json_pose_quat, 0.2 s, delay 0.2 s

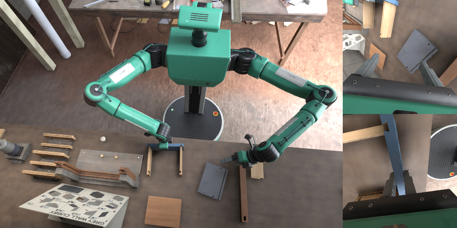R 491 -144 74, 0 -1 -100, -99 -11 0, 18. L 590 209 204, 11 -64 -76, -14 75 -65, 92. Base. Camera 899 13 1269, -46 -11 -88, -13 99 -5
{"right": {"position": [0.491, -0.144, 0.074], "rotation": [0.004, 0.746, -0.666, 0.003], "gripper": 0.018}, "left": {"position": [0.590, 0.209, 0.204], "rotation": [0.029, -0.084, 0.935, -0.344], "gripper": 0.092}, "base": [0.000, 0.000, 0.000]}

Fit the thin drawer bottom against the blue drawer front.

{"right": {"position": [0.488, -0.152, 0.127], "rotation": [-0.013, 0.786, -0.618, -0.006], "gripper": 0.000}, "left": {"position": [0.617, 0.163, 0.178], "rotation": [0.206, 0.073, 0.932, -0.290], "gripper": 0.110}}
